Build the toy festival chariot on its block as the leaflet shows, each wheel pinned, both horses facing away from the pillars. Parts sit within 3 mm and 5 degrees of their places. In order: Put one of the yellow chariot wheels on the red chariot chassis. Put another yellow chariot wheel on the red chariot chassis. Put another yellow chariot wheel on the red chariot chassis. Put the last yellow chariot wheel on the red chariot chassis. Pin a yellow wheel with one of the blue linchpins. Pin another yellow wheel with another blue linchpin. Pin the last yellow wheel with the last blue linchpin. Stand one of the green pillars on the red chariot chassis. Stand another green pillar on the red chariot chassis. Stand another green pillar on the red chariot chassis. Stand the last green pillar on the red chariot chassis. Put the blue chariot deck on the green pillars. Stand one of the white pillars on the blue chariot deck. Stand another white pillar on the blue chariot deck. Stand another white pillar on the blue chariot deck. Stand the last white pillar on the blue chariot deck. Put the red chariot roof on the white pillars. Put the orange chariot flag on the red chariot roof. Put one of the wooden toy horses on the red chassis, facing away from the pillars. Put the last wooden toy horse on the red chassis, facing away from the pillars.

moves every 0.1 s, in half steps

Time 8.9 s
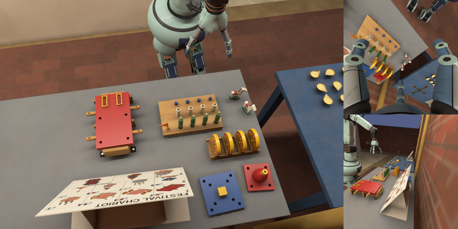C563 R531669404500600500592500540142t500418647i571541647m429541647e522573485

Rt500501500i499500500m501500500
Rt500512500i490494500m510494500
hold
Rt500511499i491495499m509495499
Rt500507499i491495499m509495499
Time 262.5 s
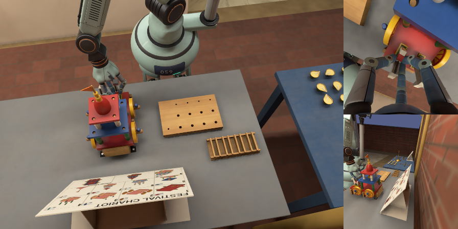C563 R441714383515597481402513485006t500482646i507505645m496505646e473580421

R501504494508500501500
R502504496
hold
R500500500i486490490
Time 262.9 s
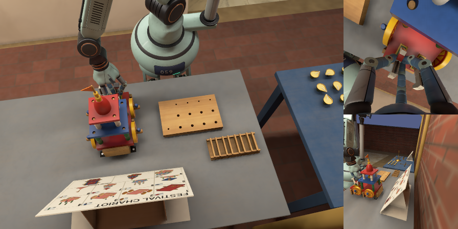C563 R441715382515598485402512486006t500482646i507505645m496505645e473581420

hold
hold
Rt500508497i492495496m508494495
Rt500501500i499500500m501500500
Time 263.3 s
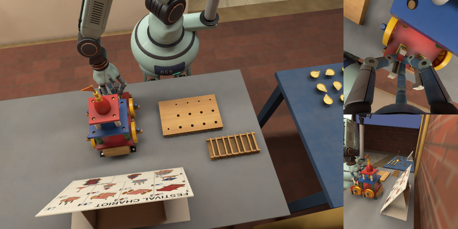C563 R441714382515598485402513486006t500482646i507505645m496506646e473581420

Rt500498500i502501500m498501500
Rt500496500i503502500m496502500
Rt500490499i511506500m486507500
Rt500488500i512506501m485507501
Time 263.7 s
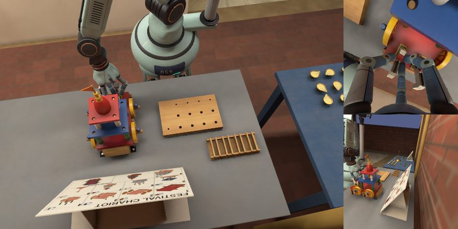C563 R441715382515598485402513486016t500477646i511508645m491508646e473581420

Rt500494500i511505501m487505501
Rt500502500
hold
Rt500503500
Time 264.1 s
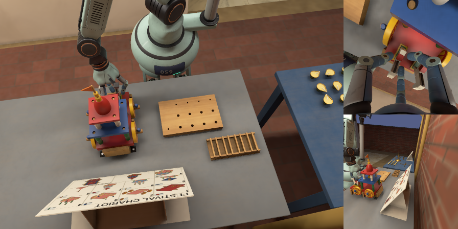C563 R441715382515598485402513486035t500474646i521513646m478513647e473581420

R497500500i501500500
hold
R497500500
R497500500
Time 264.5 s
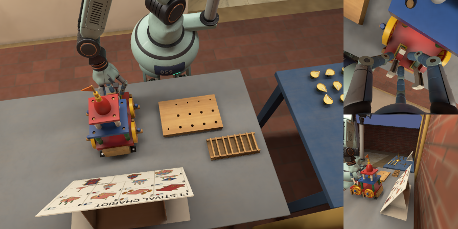C563 R440714382515598485402513486035t500474646i522513646m478513647e472581419

hold
hold
hold
R500482500
R500460503501500502500
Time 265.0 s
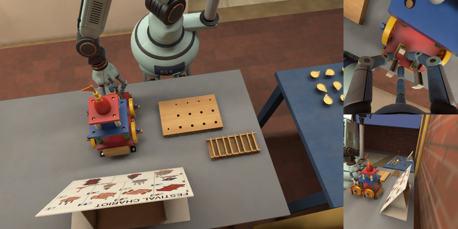C563 R440713382515598485402513486035t500474646i522513646m478513647e473581420

R498436514506500505500
R497420525509500508500
R497420538514500512500
R497432548519500515500t500494500i505503500m494503499
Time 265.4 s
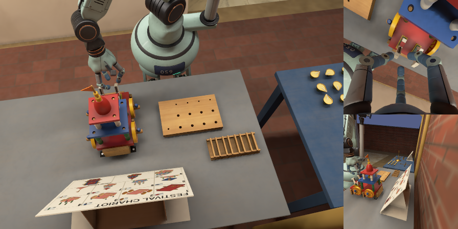C563 R439697388508599491401507487035t500474646i522513646m478513647e486575431

R495452542517500515500t500488500i511506500m489506499
R495470529513500510500m490506500
R498486514
R500496503504500502500
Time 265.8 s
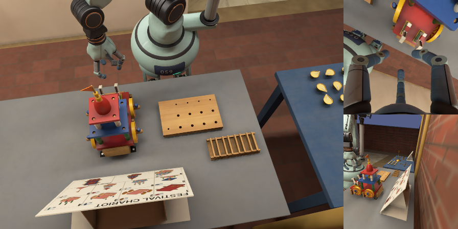C563 R438689395500600500401500487058t500463646i532518646m468519647e493574438

hold
Rm499500500
hold
hold
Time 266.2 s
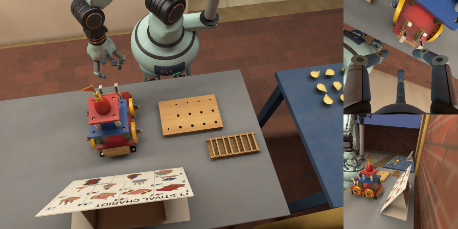C563 R438689395500600500401500487060t500462646i533519646m467519647e493574438

hold
hold
hold
hold
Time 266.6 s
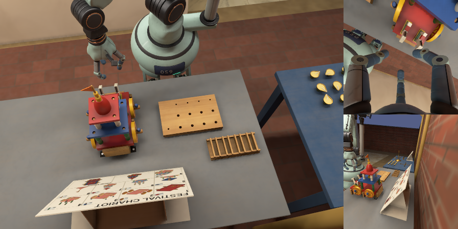C563 R438689395500600500401500487060t500462646i533519646m467519647e493574438

hold
hold
hold
hold
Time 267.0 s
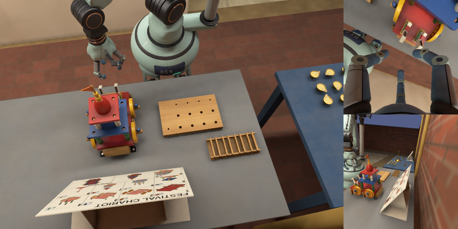C563 R438689395500600500401500487060t500462646i533519646m467519647e493574438

done
